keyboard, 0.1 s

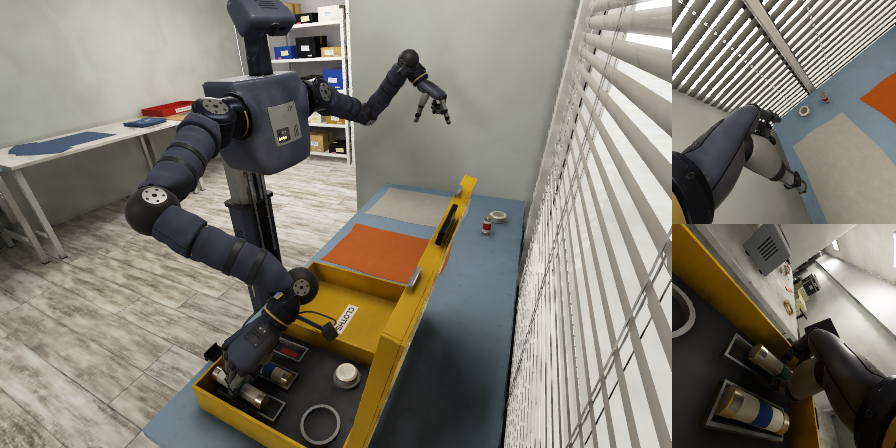R -220 569 412, -42 91 -5, -51 -28 -82, 13, tips 15 26 124, 15 63 125, 7 45 63, -10 43 56, -22 42 51. L 329 276 1235, 0 100 0, -84 0 54, 72, tips 15 12 123, 15 -106 124, 6 -44 75, -10 -40 66, -21 -39 60. Base. Camera 622, -3 48 88, 100 7 0

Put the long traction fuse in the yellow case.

R> thumb 0 -3 0 index 0 3 0 L> x1
